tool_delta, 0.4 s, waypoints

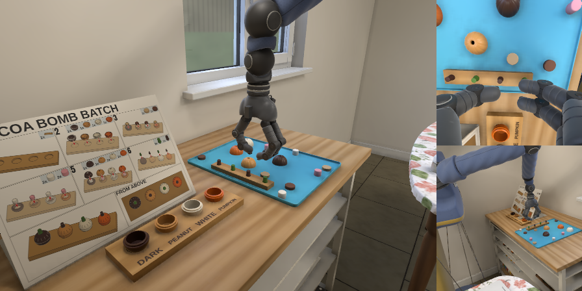R 106 323 728, 0 100 0, 73 0 -68, 26, tips 0 -25 159, 15 23 160, -15 24 160. Base. Camera 415, -1 37 93, 100 1 0

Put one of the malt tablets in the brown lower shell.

R538503516500500485499t500500500i500500500m500500500 B500500500
